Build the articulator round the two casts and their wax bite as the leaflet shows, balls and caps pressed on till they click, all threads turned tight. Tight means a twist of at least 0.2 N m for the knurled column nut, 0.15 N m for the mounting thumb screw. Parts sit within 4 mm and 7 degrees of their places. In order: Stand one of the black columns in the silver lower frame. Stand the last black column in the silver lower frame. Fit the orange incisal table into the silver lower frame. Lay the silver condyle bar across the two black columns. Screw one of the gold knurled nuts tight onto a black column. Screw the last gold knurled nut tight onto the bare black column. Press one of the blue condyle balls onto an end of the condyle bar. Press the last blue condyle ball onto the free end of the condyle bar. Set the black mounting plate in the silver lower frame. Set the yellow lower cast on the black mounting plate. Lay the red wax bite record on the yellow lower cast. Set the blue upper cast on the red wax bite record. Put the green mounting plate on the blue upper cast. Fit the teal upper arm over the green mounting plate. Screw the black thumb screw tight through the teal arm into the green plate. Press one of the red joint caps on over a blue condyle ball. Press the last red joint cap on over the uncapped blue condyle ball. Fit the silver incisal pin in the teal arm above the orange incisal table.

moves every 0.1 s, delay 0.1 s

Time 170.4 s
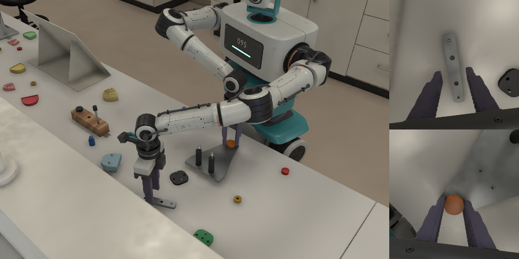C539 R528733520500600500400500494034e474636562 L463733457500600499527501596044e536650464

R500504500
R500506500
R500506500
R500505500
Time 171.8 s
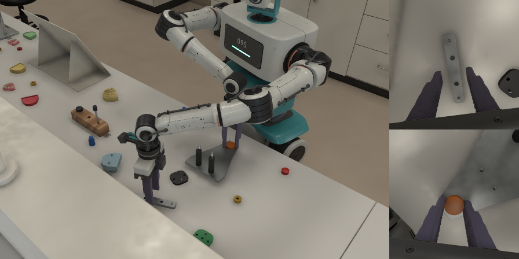C539 R528736520500600499400500494034e474637562 L463734457500600499527501596044e536651464

L501515499501500500500
L501509499
L500503500
hold
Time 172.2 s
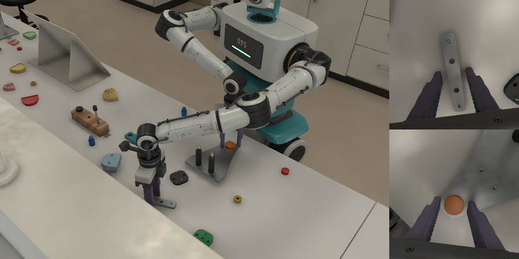C539 R528736520500600499400500494049e474637562 L463741457500600500527500596044e535655464

L500499500500500500460
L500500500500500500460
L500500500500500500460
hold
L500500500500500500473
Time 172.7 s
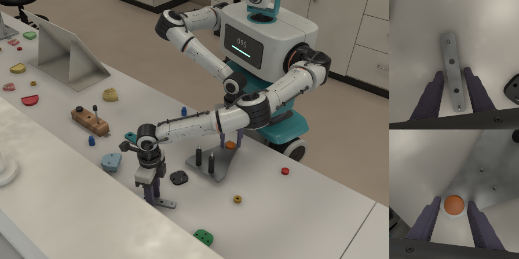C539 R528736520500600499400500494049e474637562 L463741457500600500527500596027e535655464

hold
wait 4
R498485501 L502485501
R494470505 L505471504500501500500
R483470517500502500500 L516467514500505500500e520474485
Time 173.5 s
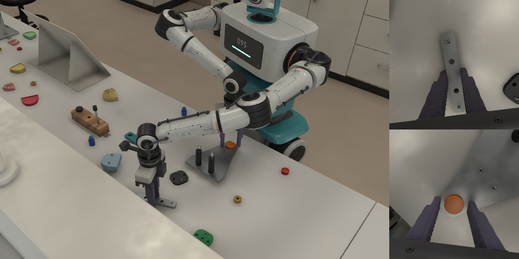C539 R528733520500600499400500493049e473636563 L463739457500600500527500596023e536654464

R471477528501504500500 L528471524500508500500e528472480
R465481532501505500500 L533474527500510500500e528474482
R464483533501505501500 L535477528500510499500
R463484534501505501500 L536478530501510498500
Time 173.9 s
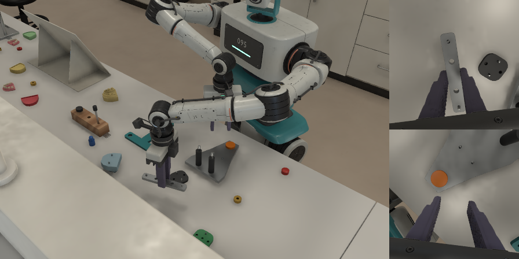C539 R517722531500600499400500499049e463628577 L473725466499600499537501593023e547642456

R463484534501505500500 L536477530501511499500
R464484534501505500500e483491553 L536478529500511499500
R464484533501504500500e488492554 L536478529500510499500
R464484533501504500500 L535477529501510499500
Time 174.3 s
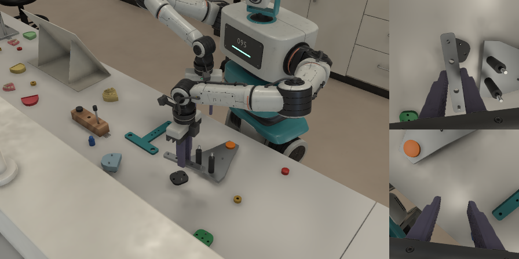C539 R501714546500600499400500506049e453624600 L489715479499600499552501586023e558635451

R463484534501505501500 L533480528501510499500e516487498
R463484534501505501500 L525494521500507499500e509493499
R464484533501505501500 L515509513500504499500e502501499
R469487527501504500500 L506512506501502499500
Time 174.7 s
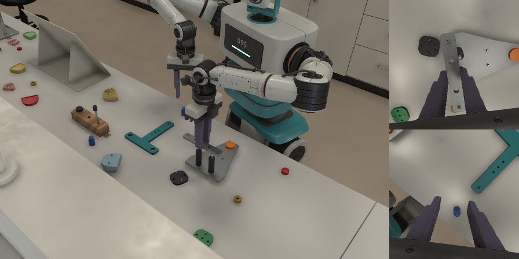C539 R485707561500600499401500513049e451624626 L503708490499600498563502578023e566631450

R477490520501503500500 L502507501
R487494512 L501503499
L500501500
hold
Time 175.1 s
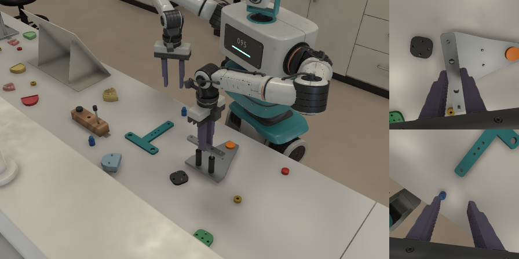C539 R475702570500600500402501518049e452627642 L505712491500600499564500577023e566632449

hold
L500500500
L500501500
L500503499500501499500
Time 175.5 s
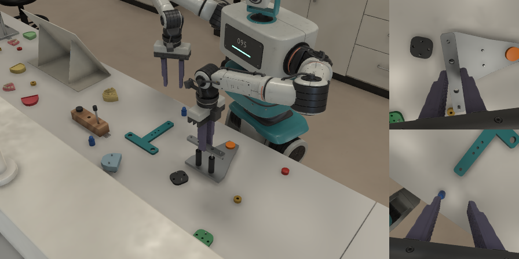C539 R475702570500600500402500518049e452627641 L505712491500600499564501577023e565632449

L500504499
L500504500500500500500
L500504500
L500505500
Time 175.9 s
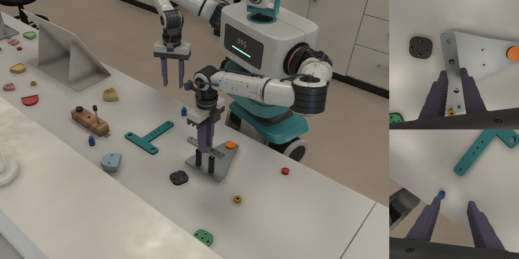C539 R475702570500600500402500518049e452627641 L504714491501600499565500576023e565633449

L500505500
L500505500
L500504500
L500504500
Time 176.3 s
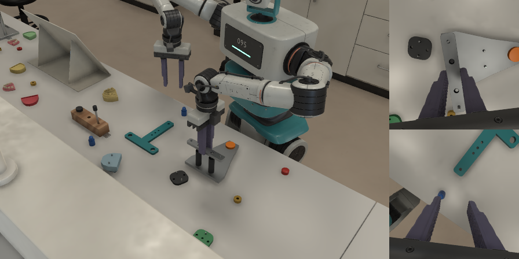C539 R475702570500600500402500518049e452627641 L505716491501600499565500576023e565634449

L500505500
L500500500
hold
hold
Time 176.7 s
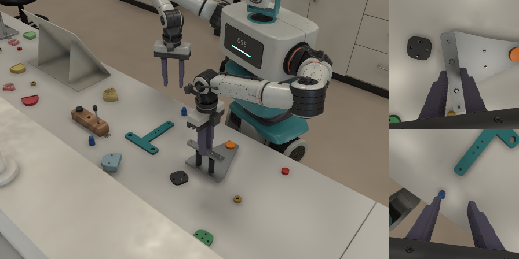C539 R475702570500600500402500518049e452627641 L505717491501600499565500576023e564634449

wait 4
L500499500
hold
hold
L500499500
L500500500500499500500
L500503500
